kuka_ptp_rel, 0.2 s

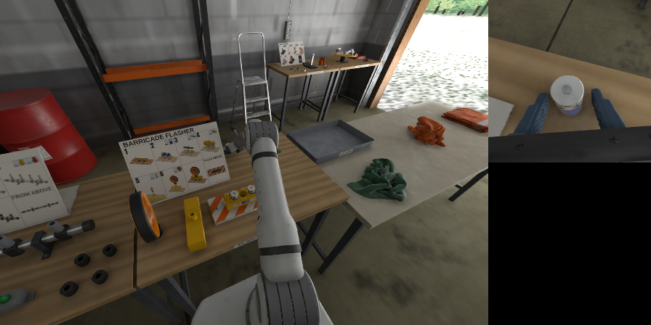R joints 17 62 67 62 31 -90, 855 -135 884, 63 28 -72, 40 -92 0, 56. Torso joints 519. Base. Camera 2 118 1559, 69 -29 -66, -38 -92 0

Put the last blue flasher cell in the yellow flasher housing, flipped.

PTP_REL {A1 -0.04, A2 0.18, A3 -0.23, A4 -0.10, A5 0.01, A6 0.14}
